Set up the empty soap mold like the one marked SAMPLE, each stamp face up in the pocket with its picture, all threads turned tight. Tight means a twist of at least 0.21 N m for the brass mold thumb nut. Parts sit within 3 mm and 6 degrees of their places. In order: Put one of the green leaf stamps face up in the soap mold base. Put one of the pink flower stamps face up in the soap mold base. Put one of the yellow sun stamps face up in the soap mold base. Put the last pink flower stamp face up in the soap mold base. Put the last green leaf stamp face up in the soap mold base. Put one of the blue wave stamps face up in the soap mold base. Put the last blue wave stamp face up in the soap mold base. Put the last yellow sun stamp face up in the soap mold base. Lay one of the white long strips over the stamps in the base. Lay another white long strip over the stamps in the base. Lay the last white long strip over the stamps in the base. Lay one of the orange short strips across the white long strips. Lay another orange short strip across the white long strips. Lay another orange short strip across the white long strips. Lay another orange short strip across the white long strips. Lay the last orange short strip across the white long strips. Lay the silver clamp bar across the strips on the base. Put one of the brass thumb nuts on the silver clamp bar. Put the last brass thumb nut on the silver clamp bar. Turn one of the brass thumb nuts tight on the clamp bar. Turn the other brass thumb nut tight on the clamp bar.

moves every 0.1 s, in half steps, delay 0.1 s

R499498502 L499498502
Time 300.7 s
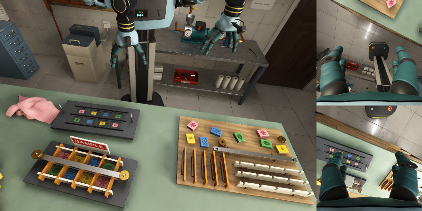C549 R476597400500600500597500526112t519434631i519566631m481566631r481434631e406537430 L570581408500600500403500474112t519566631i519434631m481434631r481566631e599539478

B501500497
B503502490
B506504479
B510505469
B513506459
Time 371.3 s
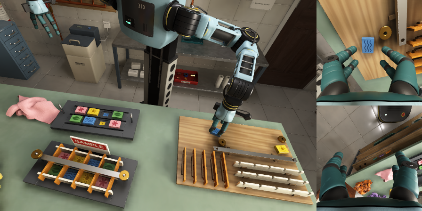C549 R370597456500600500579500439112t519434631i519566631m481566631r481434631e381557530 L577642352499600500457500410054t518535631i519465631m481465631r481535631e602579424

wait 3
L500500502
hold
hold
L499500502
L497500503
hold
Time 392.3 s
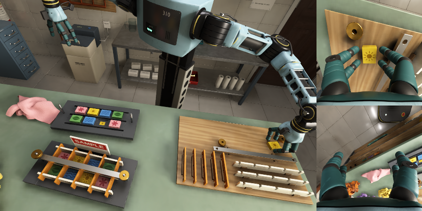C549 R396597440500600500579500439112t519434631i519566631m481566631r481434631e407557514 L641650336500600500507500400041t518528631i519471631m481471631r481529631e629578410

Lt500496500i500505500m500506500r500496500
L500500502500500500500t500496500i500505500m500506500r500496500
Lt500496500i500505500m500506500r500496500
L498496500t500501500i500502500m500501499r500496500
L492478502t500497499i500506498m500506498r500495499e499502506
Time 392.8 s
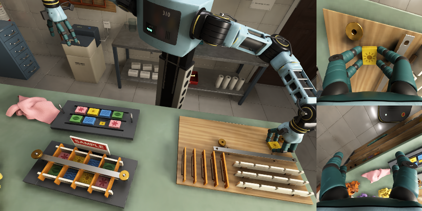C549 R396597441500600500579500439112t519434631i519566631m481566631r481434631e407557514 L641651336500600500508500400031t518524631i519476631m481477632r481525631e629579410

L478460503t500493498i500512496m500513496r500489497
L444448507500502500500t500489497i500517495m500518494r500484495
L406446512i500515495
L368448516500504500500e501494520
L344452518r500484495e500498510
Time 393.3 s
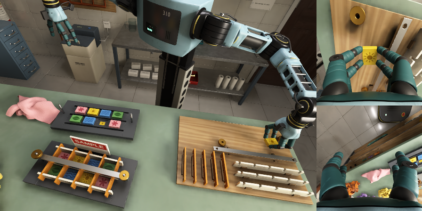C549 R396597441500600500579500439112t519434631i519566631m481566631r481434631e407557514 L631643337501600499507499400029t518523630i519478631m481479631r481524631e629577413

L330458519500506502500e501498496
L326462520e501498479
L323466523502506501500e501500459
L323468523502506501500e498500439
L321472523502506501500e495496417
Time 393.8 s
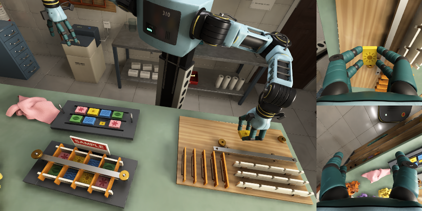C549 R396597441500600500579500439112t519434631i519566631m481566631r481434631e407557514 L598635341501600499504499400029t518523630i519478631m481479631r481524631e629577412

L320474521501506504500e486492395
L320476521501506504500e477484376
L320476521e462474357
L321478523500506502500e445460342
L321480523
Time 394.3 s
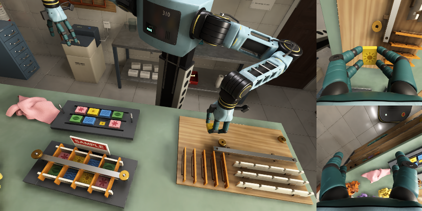C549 R396597440500600500579500439112t519434631i519566631m481566631r481434631e407557514 L563630344501600499500499400029t518523630i519478631m481479631r481524631e626574391

L321482523500506502500
L321484523
L321488523503506503500
L321490523
L319492524501506504500e316444405
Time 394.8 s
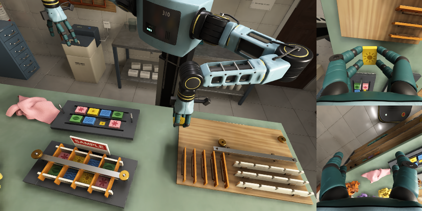C549 R396597440500600500579500439112t519434631i519566631m481566631r481434631e407557514 L527627348502600500496500400029t518523630i519478631m481479631r481524631e605562358

L317496524e313454429
L317498524499506504500e310464452
L317502524
L319508524501506504500
L319514524
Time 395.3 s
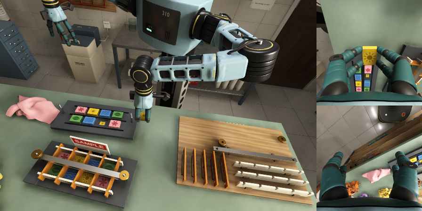C549 R395597441500600500579500439112t519434631i519566631m481566631r481434631e407558515 L492627352502600500493500400029t518523630i519478631m481479631r481524631e568553344

L321524523501506504500
L325534524
L345552522499504504500
L369564518499504504500
L411572513
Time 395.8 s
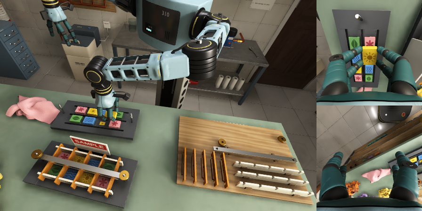C549 R395597441500600500579500439112t519434631i519566631m481566631r481434631e407558515 L458633356502600501490502401029t518523630i519478631m481479631r481524631e534558349

L448568508
L478548503
L492528502
hold
hold
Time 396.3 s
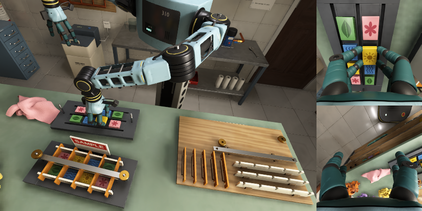C549 R395597441500600500579500439112t519434631i519566631m481566631r481434631e407558515 L448644358501600501489501401029t518523630i519478631m481479631r481524631e522566356

L502498500499500502500
L502498500
Lm500515495r500483494
hold
hold
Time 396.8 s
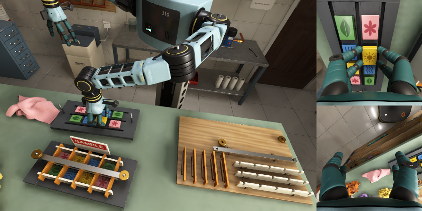C549 R395597441500600500579500439112t519434631i519566631m481566631r481434631e407558515 L448644358500600501489500401029t518523630i519478631m481479631r481523631e522566356

hold
L506498501
hold
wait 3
L504504501491500496500
L506510501484500491500
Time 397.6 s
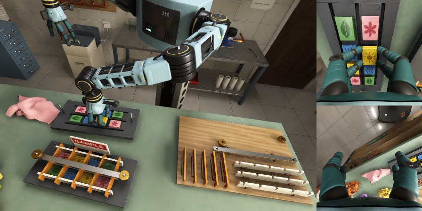C549 R395597441500600500579500439112t519434631i519566631m481566631r481434631e407558515 L449644358500600500488500401029t518523630i519478631m481478631r481523631e522566355

L506514501484500491500
L504516501
L502512501
L501508504
hold
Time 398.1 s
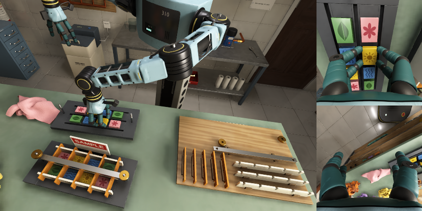C549 R395597441500600500579500439112t519434631i519566631m481566631r481434631e407558515 L449646357504600493488493401029t518523630i519478631m481478631r481523631e519567357

L499500506
L500502502505500505500
L504502499512500507500
L505504497514500509500
L505504497512500507500
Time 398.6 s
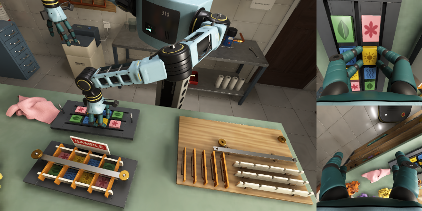C549 R395597441500600500579500439112t519434631i519566631m481566631r481434631e407558515 L449647358503600495488495401029t518523630i519478631m481479631r481523631e520567357

L505502497
hold
hold
hold
Lt500495499i500507498m500508498r500492498
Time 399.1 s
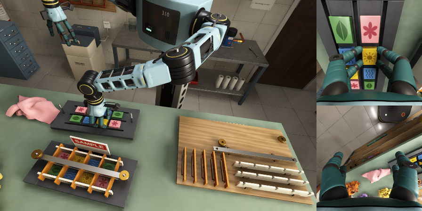C549 R395597441500600500579500439112t519434631i519566631m481566631r481434631e407558515 L449648358500600500489500401029t518523630i519478631m481478631r481523631e522568356

L503498497t500499500i500499500m500499500r500499500
L503496497t500502500i500498500m500498500r500502500
L503492495t500504500i500496500m500496500r500504500
L503484497t500505500i500497500m500497500r500505500
L504472499t500503500r500503500
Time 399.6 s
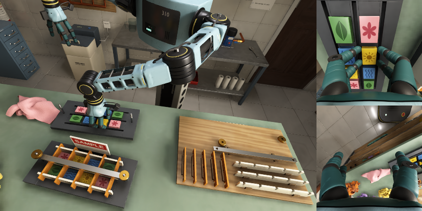C549 R395597441500600500579500439112t519434631i519566631m481566631r481434631e407558515 L449647357500600500489500401035t518526631i519475631m481475631r481526631e522568355

L510456498
L521444493i500498500m500497500r500501500
L551442480t500501500i500497500
L587446467r500501500
L623454453e616456450
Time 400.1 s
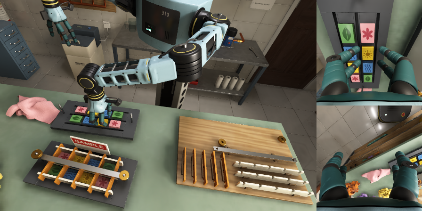C549 R395597441500600500579500439112t519434631i519566631m481566631r481434631e407558515 L453639355499600500488500401041t518529631i519472631m481472631r481528631e526564353

L647462443502502500500r500501500
L661470440
L664476439
L666482439
L666486439
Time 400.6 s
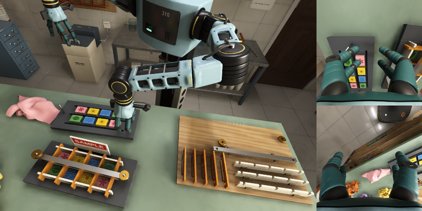C549 R396597441500600500579500439112t519434631i519566631m481566631r481434631e407558515 L481632344498600500488500401042t518529631i519471631m481471631r481529631e553557344

L668490438
L668492438e649506531
L668494438
L668496438
L668498438
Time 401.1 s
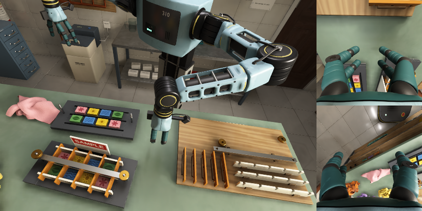C549 R396597441500600500579500439112t519434631i519566631m481566631r481434631e407558515 L513630331498600500488500401042t518529631i519471631m481471631r481529631e584557347

L668500438
L668502438
L668502438
L668504438499500496500
L668506438
